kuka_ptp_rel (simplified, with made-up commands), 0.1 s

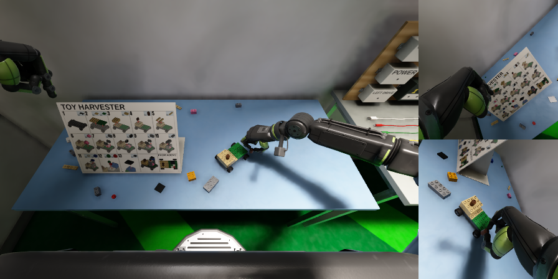R joints 63 54 -88 100 80 -38 -16, 463 -173 840, 0 -1 -100, 52 85 -1, 4, tips 18 33 106, 19 59 108, 7 45 62, -10 43 56, -22 42 51. L joints 63 82 -28 118 89 -89 24, 400 361 1172, 0 -1 -100, -98 18 0, 0, tips 21 -44 80, 18 -47 124, 6 -43 74, -10 -40 66, -22 -38 60. Torso joints 456. Base. Head 0 54. Camera 95 1 1415, 59 0 -81, 0 -100 0

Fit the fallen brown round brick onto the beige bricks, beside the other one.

R: PTP_REL {A1 0.70, A2 -3.11, A3 0.90, A4 -2.32, A5 4.72, A6 -3.59, A7 -8.06}
R: GRIP(0.0)
